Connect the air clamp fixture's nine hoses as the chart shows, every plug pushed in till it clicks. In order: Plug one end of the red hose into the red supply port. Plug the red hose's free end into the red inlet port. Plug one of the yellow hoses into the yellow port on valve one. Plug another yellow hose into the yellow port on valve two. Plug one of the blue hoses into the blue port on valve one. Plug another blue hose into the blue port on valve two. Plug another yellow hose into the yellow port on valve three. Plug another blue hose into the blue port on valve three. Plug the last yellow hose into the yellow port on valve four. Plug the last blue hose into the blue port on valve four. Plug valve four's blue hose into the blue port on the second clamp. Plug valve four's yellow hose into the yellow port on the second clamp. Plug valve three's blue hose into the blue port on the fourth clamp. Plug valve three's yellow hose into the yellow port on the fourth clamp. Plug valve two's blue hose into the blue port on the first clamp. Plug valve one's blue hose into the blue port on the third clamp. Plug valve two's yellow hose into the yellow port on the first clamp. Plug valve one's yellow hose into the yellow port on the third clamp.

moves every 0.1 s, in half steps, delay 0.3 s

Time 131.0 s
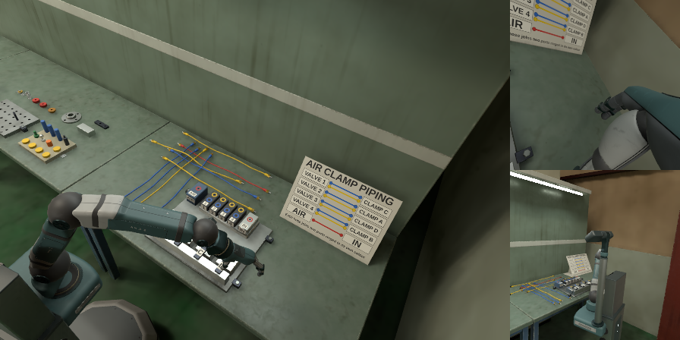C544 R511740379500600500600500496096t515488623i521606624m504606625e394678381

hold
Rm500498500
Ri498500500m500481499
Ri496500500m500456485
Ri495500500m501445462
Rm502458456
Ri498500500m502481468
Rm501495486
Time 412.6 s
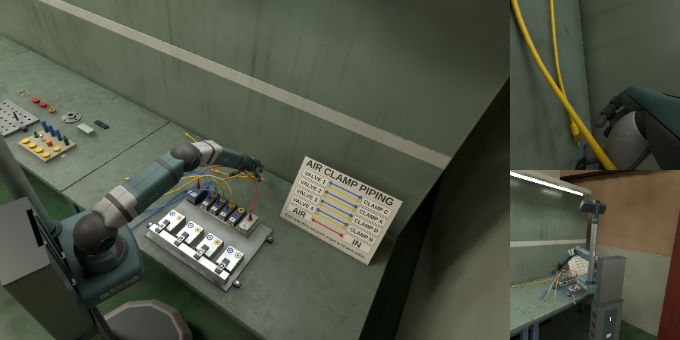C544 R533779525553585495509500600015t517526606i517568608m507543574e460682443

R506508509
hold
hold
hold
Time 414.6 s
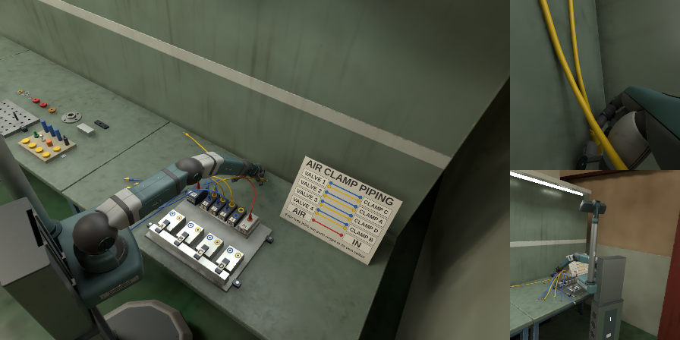C544 R536791530553585496508500600012t517528606i517567607m507543574e461699445

Rt500496500i501496500
Ri500496501
Ri500496501
Ri500496501
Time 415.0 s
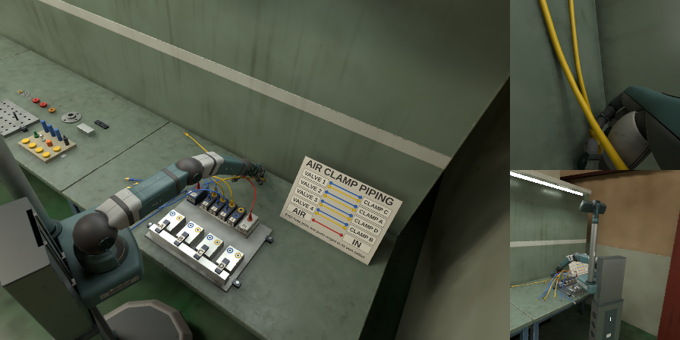C544 R536791529553585496509500600006t517531606i518561607m507543574e461699445

R500506497i501496501
Ri501496500
R500506497i501496500
Ri499500500
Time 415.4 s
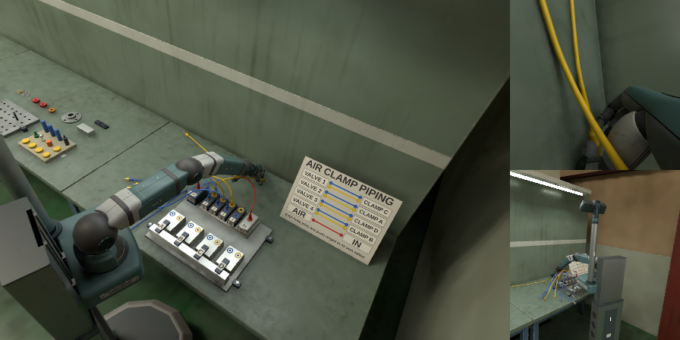C544 R536791529553585496509500600008t517527606i519557607m507543574e461699445

Rt500503499i500499499
Rt500506498i500496498m500500497
Rt500508498i501494498
Ri501494498m500500497
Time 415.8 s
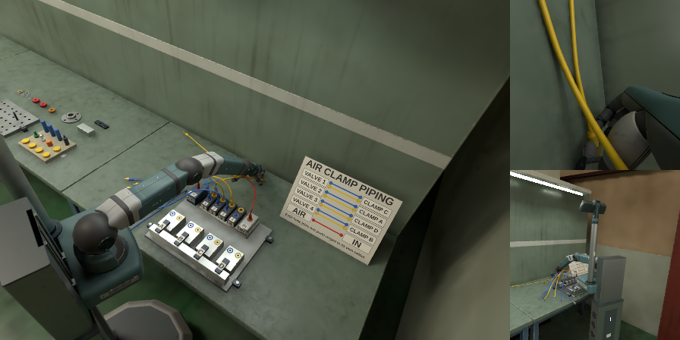C544 R536791529553585496509500600007t517527606i519554607m507543574e461699445

Rt501506497i501493497m500500497
Rt501506497i502491497m500500497
Ri502491496m500500497
Rt501506496i502490496m500500497
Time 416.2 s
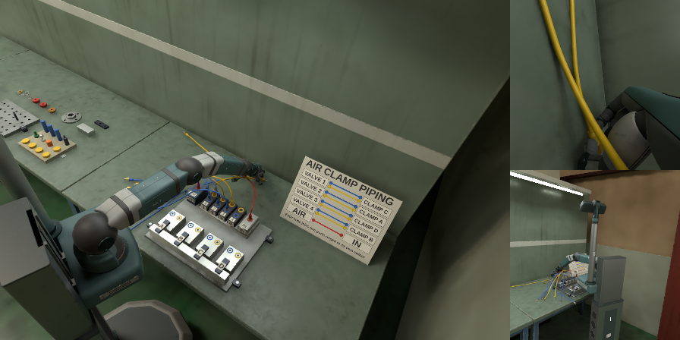C544 R536791529553585495509500600003t517531607i519555607m507544571e461698445

hold
Rt500506496m500500497
hold
R498504496t501510494i499488493m500501498
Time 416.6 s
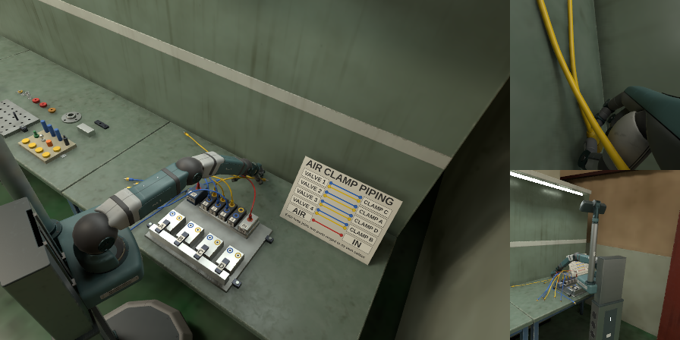C544 R536790529553585496509500600002t518532607i521554608m507544567e461698445

R498482496t502517489i500482488
R501454498t503521486i502478484
R503424500m500501499
R501412498t501518489i504481487
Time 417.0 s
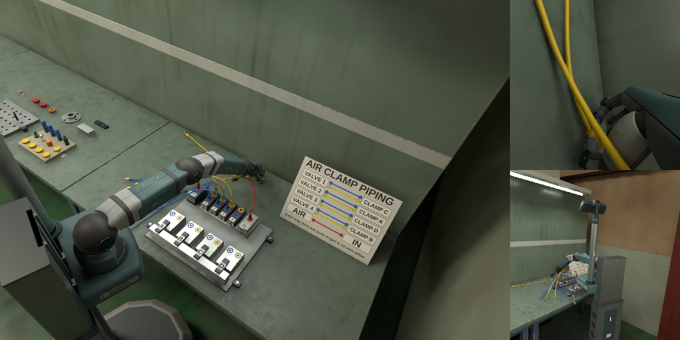C544 R536790529553585496509499600001t518533607i523554608m507544564e461698445

R501402498t501514491i503484490m500501498
R501400498500502503500t500510493i502487492
R500400497504508508500t500512492i503486491
R499412494508516513500t500511493i502486492
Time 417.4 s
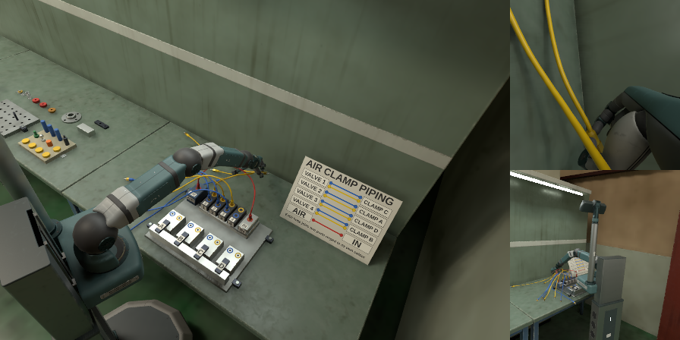C544 R536779529553585496509500600002t519533608i519554609m507545563e460686444

R498442493511522518500t501513492i503484490m500499501
R496470492513526522500t501515490i503483488
R497484490513526522500t501517489i504481486
R497488490513526522500t502518488i505480485
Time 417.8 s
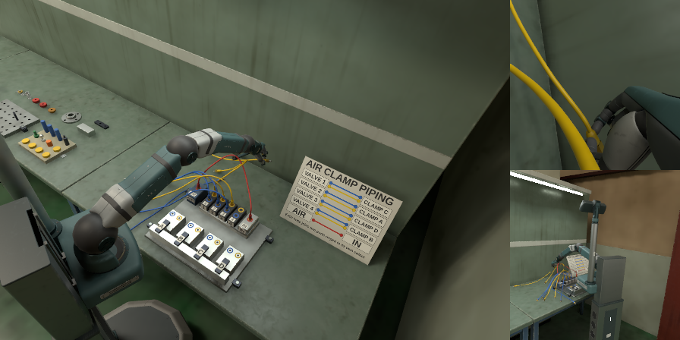C544 R536755529549587496515497599002t518533608i519554609m507546562e458671441

R497486490513526522500t501514491i503483489m500501499
R498486489515526521500t501510494i503487492
R497488488515528521500
R496488489515528521500
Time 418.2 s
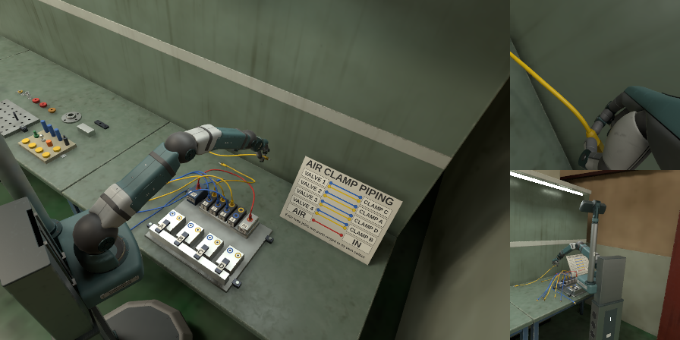C544 R534751527533594497535491593002t518533608i519554609m507545563e458667439

R497486490515526521500i503487492m500499501
R496488489513526519500
R496488489515528521500
R497488488515528521500
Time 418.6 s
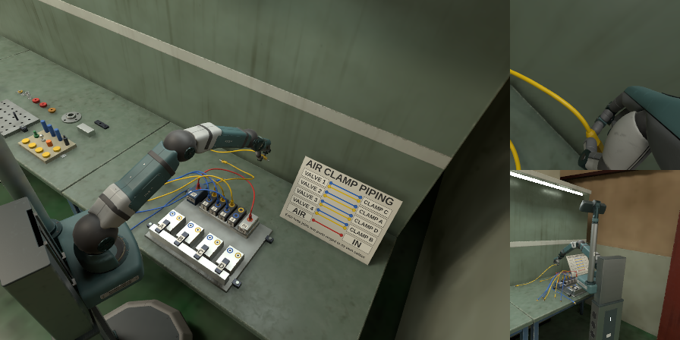C544 R533748525517598503555488583002t518533608i519554609m507546562e457664437

R497488488513528519500
R497486488513528519500
R496488489513528519500
R496488489513528519500
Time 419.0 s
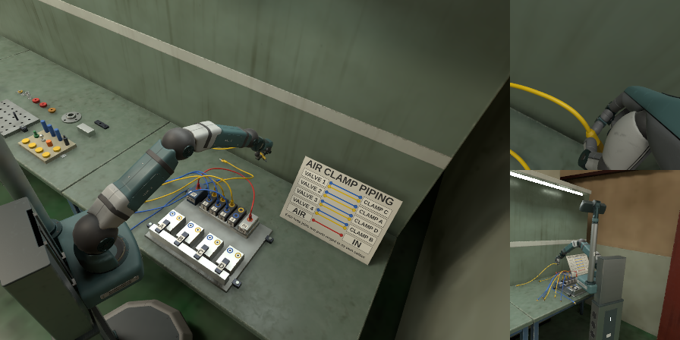C544 R532745523503599512573490568002t518533608i519554609m507545563e457660435

R497488488513528519500
R495488486514528518500
R494490488514528518500
R494488488513528519500
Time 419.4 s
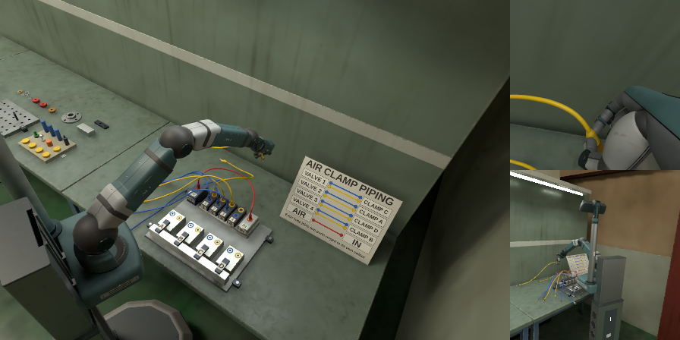C544 R530743521492597522586496550002t518533608i519554609m507545563e456657433

R494488488513530519500
R494488488513530519500
R494490488514528518500
R494490488514528518500
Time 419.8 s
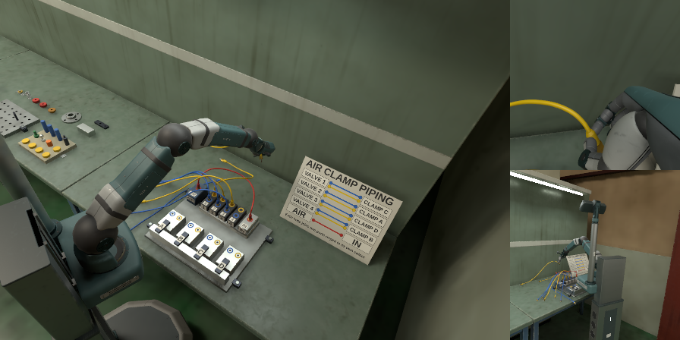C544 R529740518484592535595504530002t518533608i519554609m507545563e455653431

R494488488513528519500
R492488487513528519500
R494488488514530518500
R492490487514530518500
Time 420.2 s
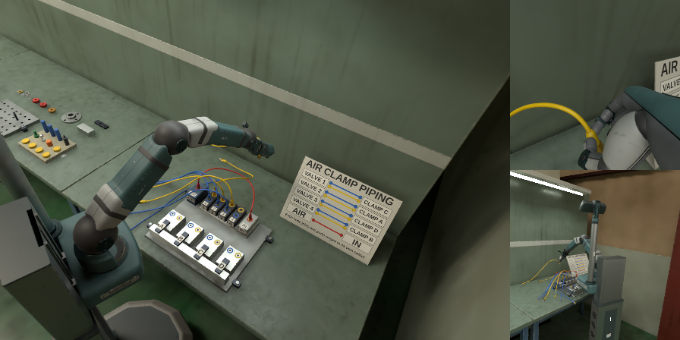C544 R528738517481586547598515512002t518533608i519554609m507545563e454649429

R492490487513528517500
R492490487511528518500
R494488488513530519500
R493488490514530518500
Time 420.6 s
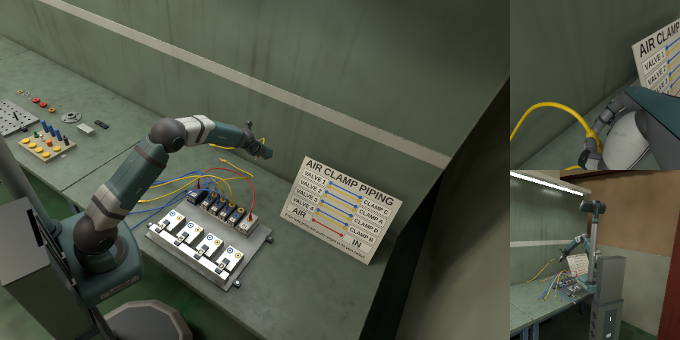C544 R526735514482577562595530490002t518533608i519554609m507545563e452646426

R491490488513528517500
R491486488513528517500
R491484488511530518500
R491472488513528517500
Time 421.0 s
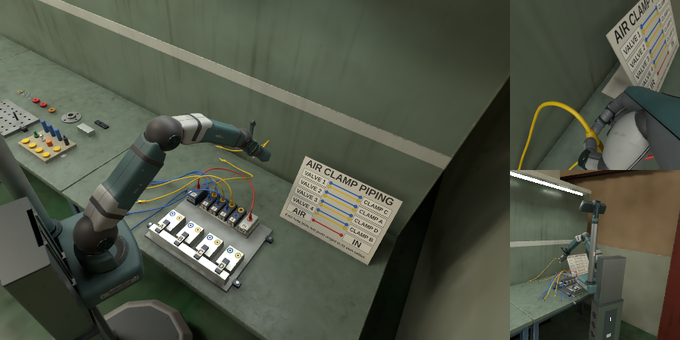C544 R524732512487568572586544473002t518533608i519554609m507545563e450643424

R494442488511524513500
R497412488510518507500
R500398490507510500500i503486491
R500394493504504498500i503487492
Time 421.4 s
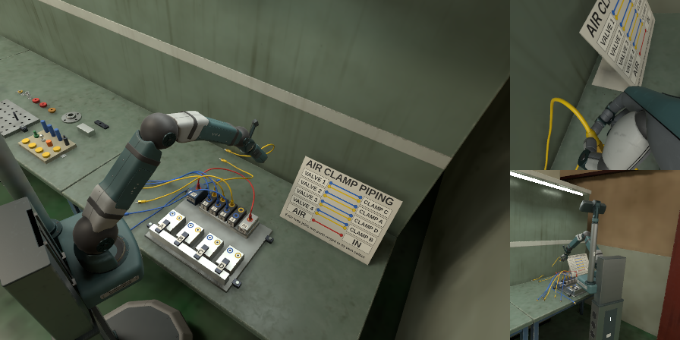C544 R523728510496559580572558461002t518533608i519554609m507545563e447639422

R502392497502500497500
R502392497504498495500
R504390495504498495500
R502392494504498495500i503486491
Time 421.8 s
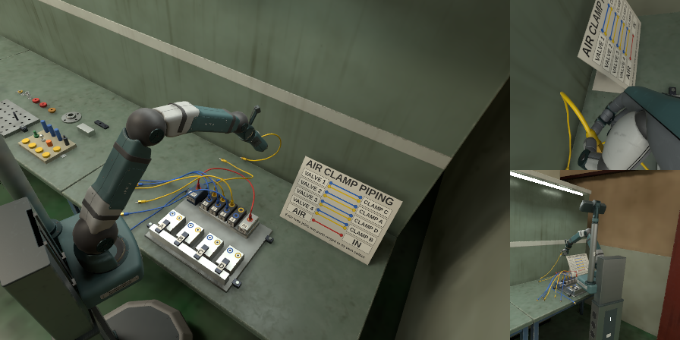C544 R522706508502554584567562458002t519533608i519554609m507545563e441631415

R502394494504498495500
R502392497504500495500t500512493i503485490
R502392497504500495500
R502392494504498495500t501514492i504483489
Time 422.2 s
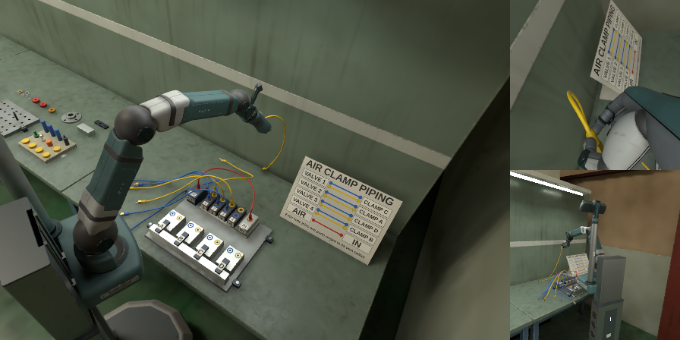C544 R523683507503552585569560460002t519533608i519554609m507545563e437627410

R502392494502498494500t501516490i504482487
R503394492504500495500t501518488i504480485
R507398483504502495500t501520486i505478483
R514406468504504495500t502522486i506477482
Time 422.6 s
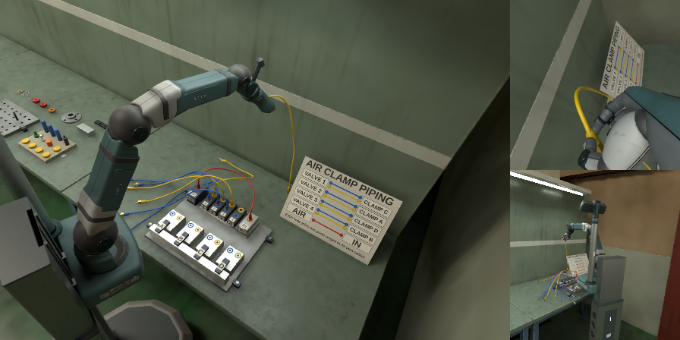C544 R524659506505550586571559462002t519533608i519554609m507545563e435625408

R522420444503508492500
R529440424503512492500
R534466411504514495500t501521486
R540488402501516496500t501517489i505481486m500501499
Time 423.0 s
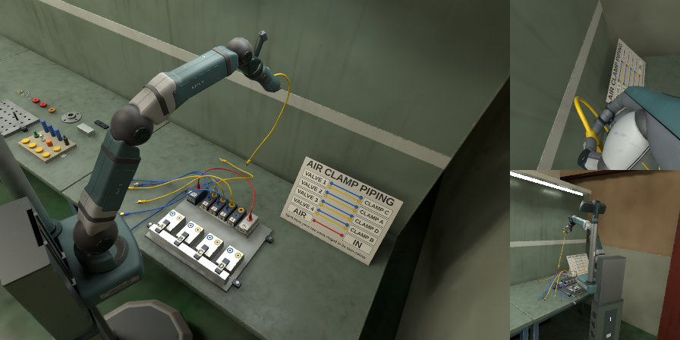C544 R525639503507549587573557462002t519533608i519554609m507545563e436626408

R542500399501518496500t500514491i504483488
R540506398501518498500t500512493i503485490
R540508395500518497500t500514492i504484489
R542508396500518497500t500516490i504482487m500500501
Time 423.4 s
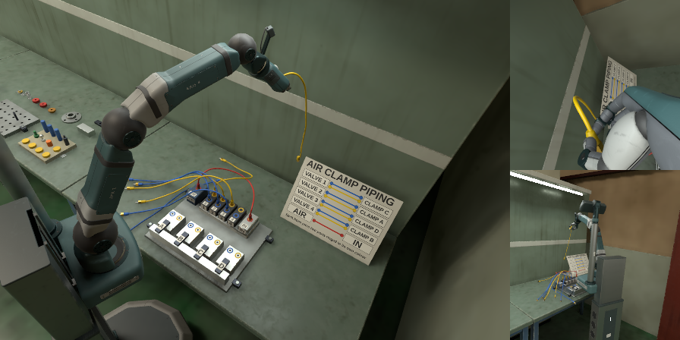C544 R533628483519546587571555456002t519533608i519554609m507545562e434622400

R542508396500520497500t501518489i505480485
R542508396500520497500t501520487i505478483
R543508395501520496500t502521486i506477482
R541506394501520496500t501521486
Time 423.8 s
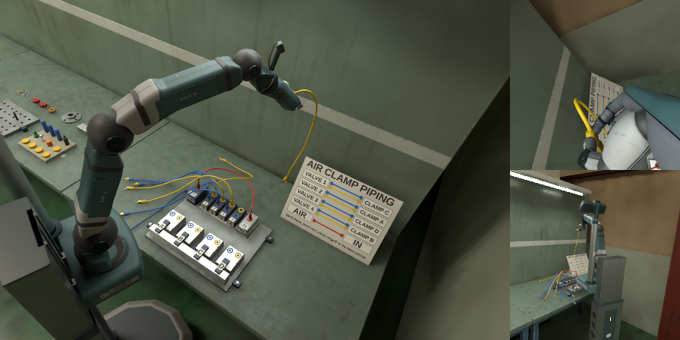C544 R542629461531545584566553447002t519533608i519554609m507546562e429619392

R540508395500520497500
R542514396500520497500
R541526401500518497500
R536542407498518499500
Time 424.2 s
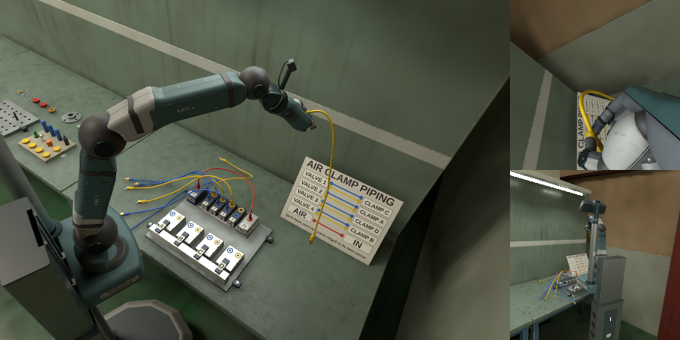C544 R551631440544543578559552438002t519533608i519554609m507546563e427618387

R531564421500516500500
R525584439500512503500
R517596460500510503500
R511590476500506503500
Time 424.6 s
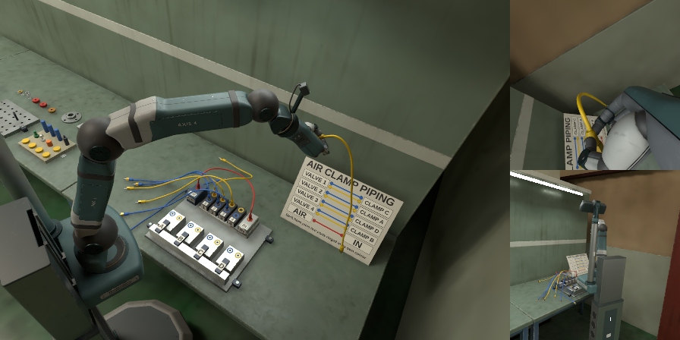C544 R559637419555543572550551430002t519533608i519554609m507546563e428618384

R502552487t501519488i505479484
Rt500517489i504481485
R500500497t500515491i504482487
Rt499510494i503486491m500500499
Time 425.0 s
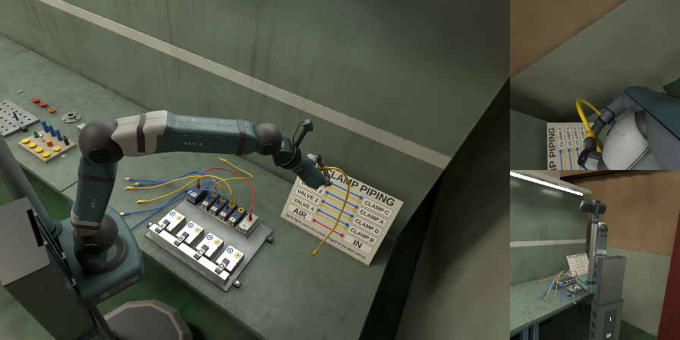C544 R564656410559544568544553428002t519533608i519554609m507546563e430618383

R501500498
hold
R501498498m500499500
hold
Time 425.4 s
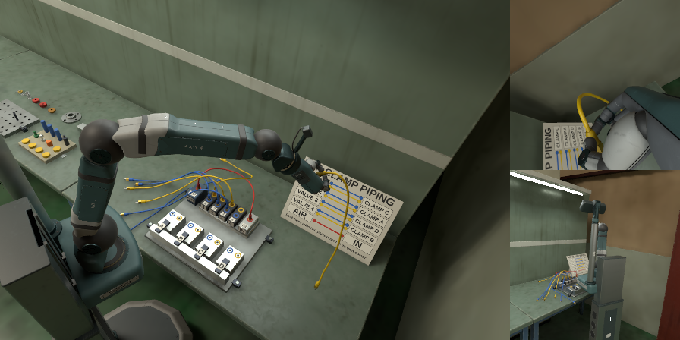C544 R564658409559544568544553427002t519533608i519554609m507546563e430619383

R501500498
hold
hold
hold
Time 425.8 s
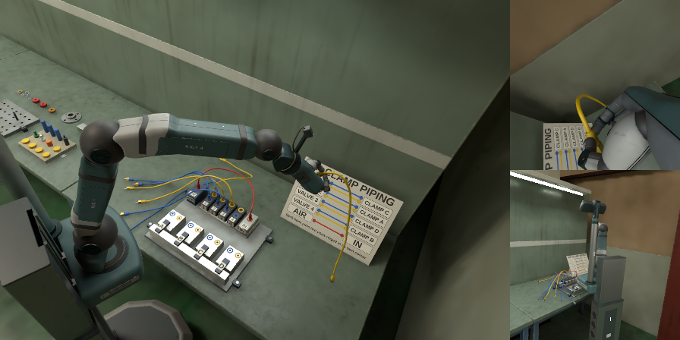C544 R564658409559544568544553427002t519532608i519554609m507545562e430619383

R500544500503502502500
R498588499504504505500
R501606498502504504500
R504606495502502504500
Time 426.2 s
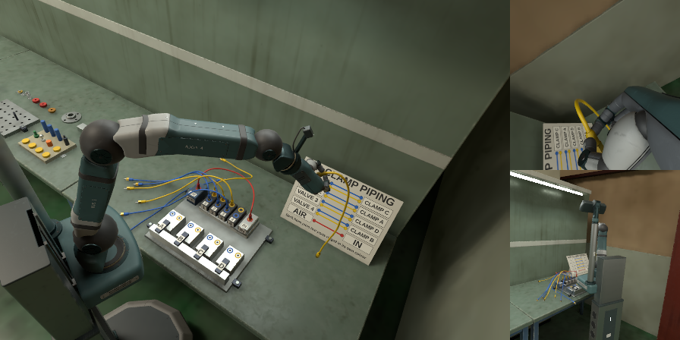C544 R564658409559544568544553427002t519532608i519554609m507545562e430619383

R504606495501502506500
R500606497501502506500t500510494
R491606506502500501500
R480602517500496497500
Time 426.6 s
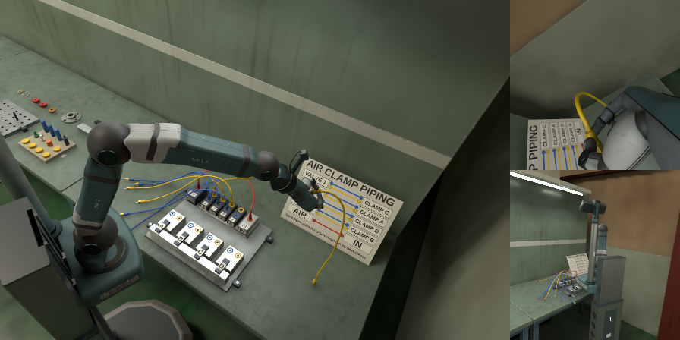C544 R564679409559544567540556427002t519532608i519554609m507545562e434620384

R463590533499490492500
R448576546498486486500
R436560557496482482500t499511493i503486490m500500501
R430544565495480479500t500513492i504484488
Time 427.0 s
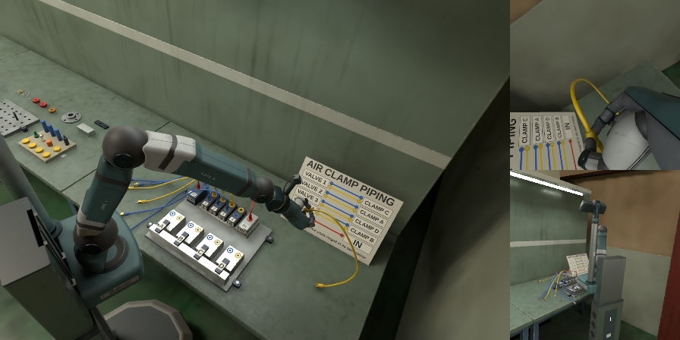C544 R562702411558545568540557428002t519532608i519554609m507545562e441623385

R426534570497478478500t500515491i504482487
R424528573498476476500t501517489i505480485
R425528574497474478500t501520488i505479483
R428532574494474478500t502521486i506477481
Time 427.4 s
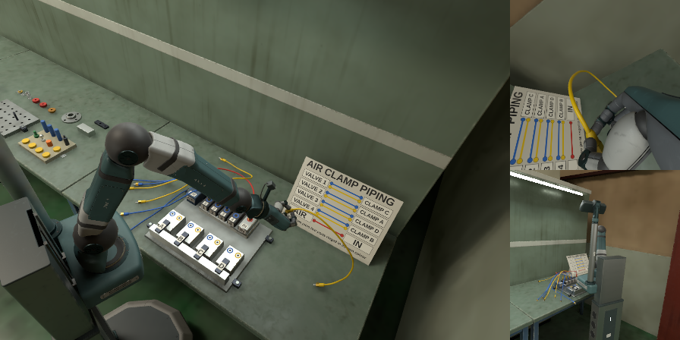C544 R549716422554539574556549433002t518532608i519554609m507545563e440623388

R434534573490472480500
R441532571485472484500
R451530563481472486500
R458530556477472488500
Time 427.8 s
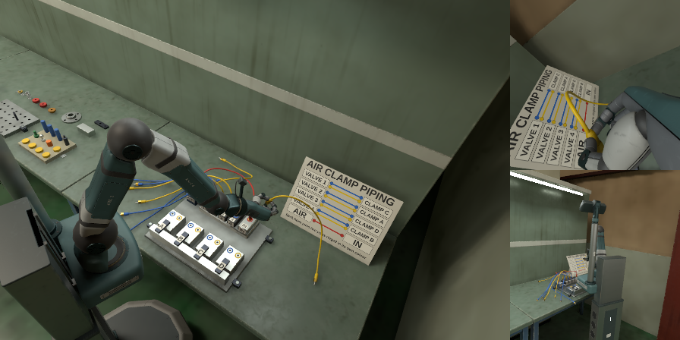C544 R533722438546533582575535444002t518533608i519554609m507545563e441624393

R466530552474474491500
R473530547473476493500t501519488i505479483
R475528544473476493500t500515491i504482486m500501499
R476528542473476493500t500512493i504484489
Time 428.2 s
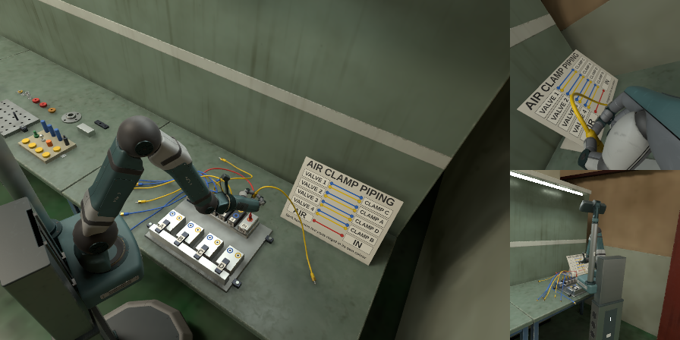C544 R521729451533541585588518457001t519533608i519554609m507545563e443626399

R476532539473476493500t499510494i503486490
R476540539474476491500t499509495i503486491
R481556536478478493500
R483570530482482494500
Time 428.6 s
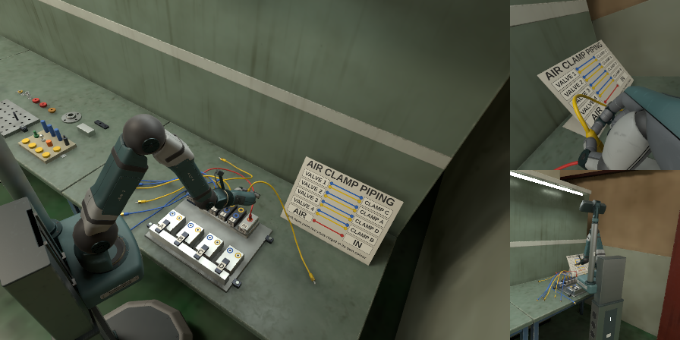C544 R516736460520557580596506472002t519533608i519554609m507546562e444628404

R487574521488486496500t500511494i503485490m500499501
R493570512492492497500t500510494i503486490
R496560505
R499546502
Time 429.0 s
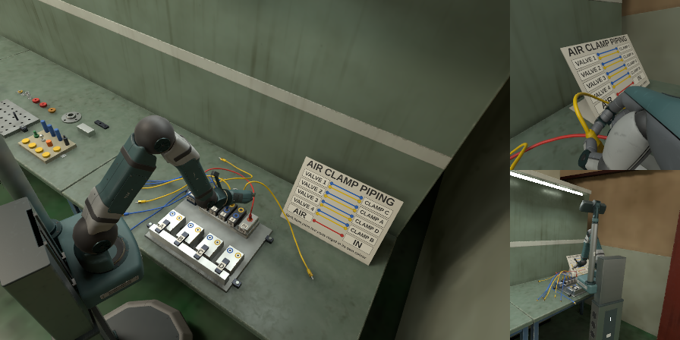C544 R511749467511569571599497488002t518532608i519554609m507546562e450634411

R499526502
hold
hold
Rt501511493i503487491
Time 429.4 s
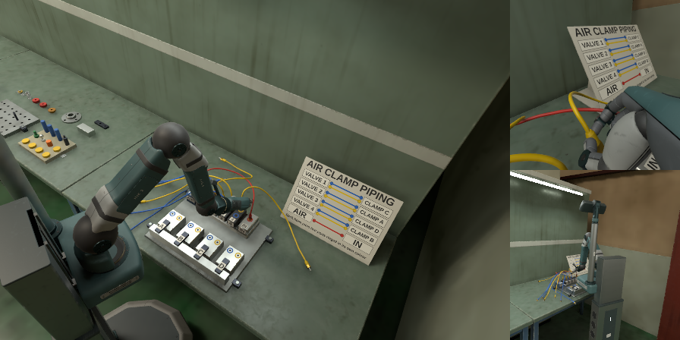C544 R510761469509571569600495491002t518532608i519554609m507545563e457644418

hold
hold
hold
hold
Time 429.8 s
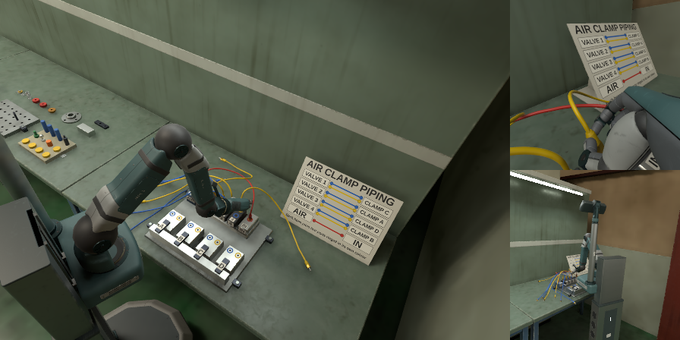C544 R510763469509571569600495491002t518532608i519554609m507545563e458645418

hold
R500504503507502498500
R505508504514504495500
R506512505518506493500
R508516503522506491500
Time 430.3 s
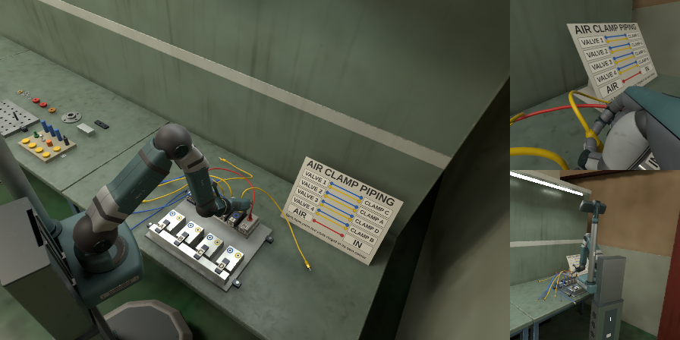C544 R510763469509571569600495491002t518532608i519554609m507545563e458645418

R506516502522506491500
R504512501518504493500t500512493i503486491
R502510501510502497500t500511493
R502510501506502499500
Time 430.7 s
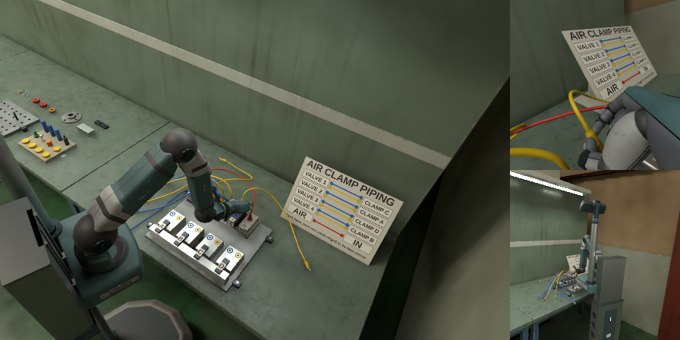C544 R511765470516561577599491487002t518532608i519554609m507545563e462651421

R502510501
R500510500
Rt500512493
R500504500t500514491i503484489
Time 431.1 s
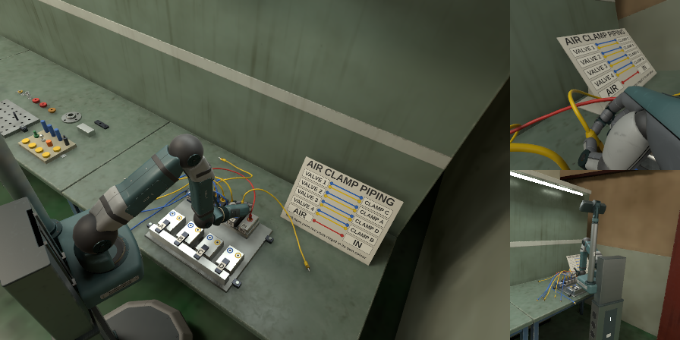C544 R512767470519554582598490484002t518532608i519554609m507545563e465657424

Rt500517490i504482487
Rt500519489i504480486
Rt501520487i505479484
Rt501522485i505477482
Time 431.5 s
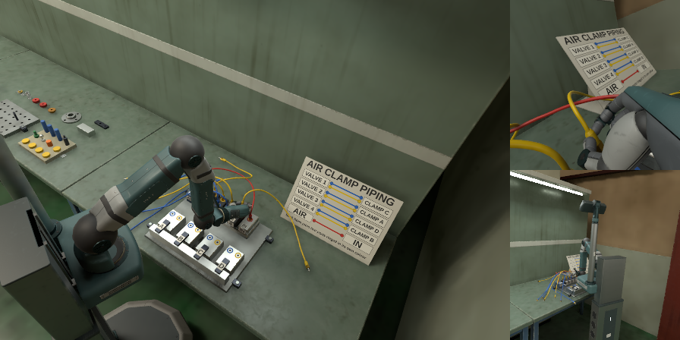C544 R512768470520554582598490483002t519533608i519554609m507545563e465658424

hold
hold
hold
hold
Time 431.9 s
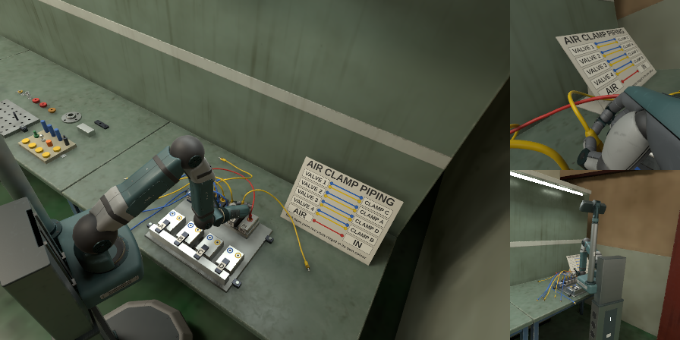C544 R512768471520554582598490483001t520533607i519554609m507545563e465658424

hold
Rt500521486i505478483
R498502499497500500500t500517490i504481487m500500499
R498502496492498501500t499513492i503484490
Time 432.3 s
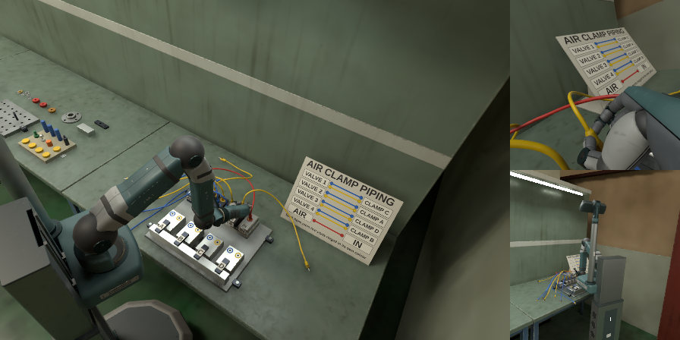C544 R512768471520554582598490483001t520533607i519554609m507545563e465658424

R496504492484496501500t499511494i503486492
R496504489477494501500t498509494i502487492
R495506486473492503500t498508495i502488493
R496506489478492503500t498508495i502489494m500500501
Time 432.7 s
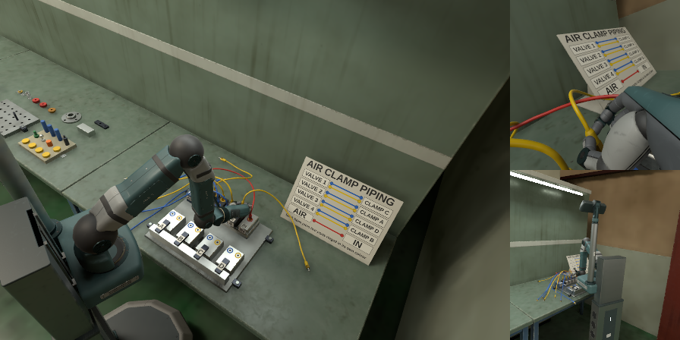C544 R512768470518557580598489485001t520533608i519554609m507545562e465657424

R497506490482494504500t497507495i501490494
R498506493
Rt497507496i502490495
hold
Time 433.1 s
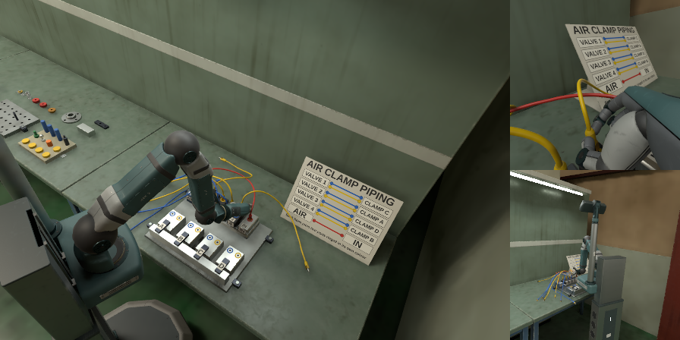C544 R511769468514569571599489492002t521532608i519554609m507545562e463652421

Ri502491495
Rt497506496
hold
Rt497508495i501489494
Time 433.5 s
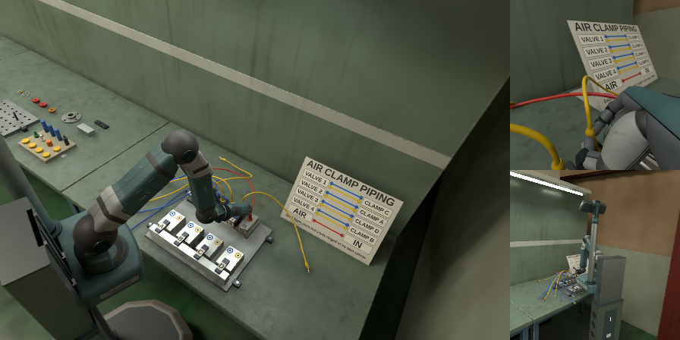C544 R511769467513571569599489493003t521532608i519554610m507545563e462651420

R500506497502500497500t498515491i503483489m500500502
R498508496508502493500t499522486i503478483
R499512494510502490500t499523485i502477482m500500501
R498518496506500489500i505477482m500500499
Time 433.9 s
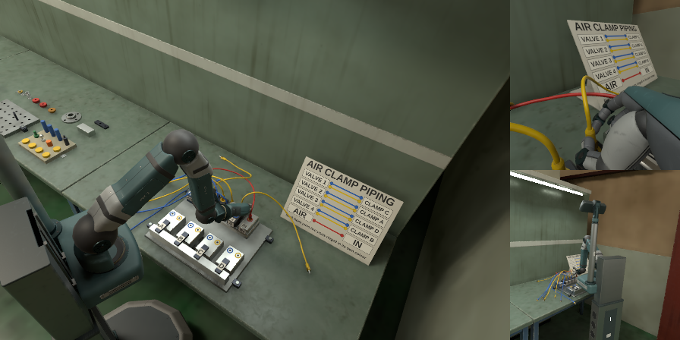C544 R511769467513571569599489493003t521532608i522554610m507545563e462651420

R498516499501498488500t499523484
R497518498498496489500
R498522499499498492500
R498526499499498494500
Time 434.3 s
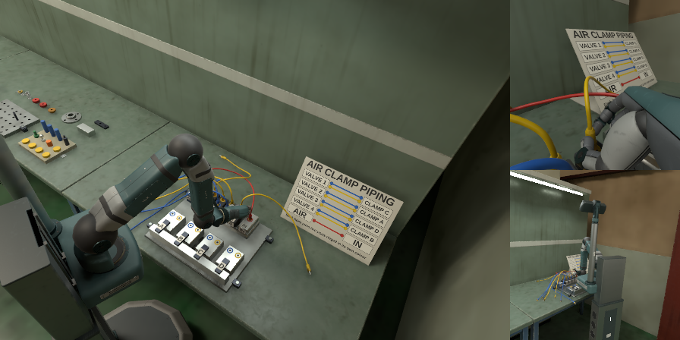C544 R511770467518566573598483491002t522532608i519553609m507545564e465655422

R498524499
hold
R498518499497500500500
hold
